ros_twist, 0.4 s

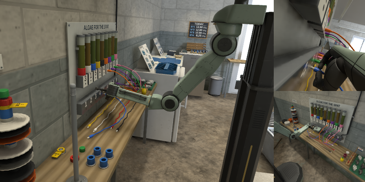R 754 -199 877, 39 -47 -79, -2 -86 50, 1, tips 23 40 128, 25 67 130, 8 54 76, -14 51 67. Camera 252 1183 1400, 20 -93 -31, -97 -23 5

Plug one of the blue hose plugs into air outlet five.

twist: {linear: {x: -0.027, y: -0.001, z: 0.001}, angular: {x: 0.00, y: 0.00, z: 0.00}}
gripper: {position: 0.000}
thumb: {thumb_x: -0.003, thumb_y: -0.014, thumb_z: 0.007}
index: {index_x: -0.004, index_y: 0.010, index_z: 0.005}
middle: {middle_x: 0.000, middle_y: 0.000, middle_z: 0.000}
ring: {ring_x: 0.000, ring_y: 0.000, ring_z: 0.000}
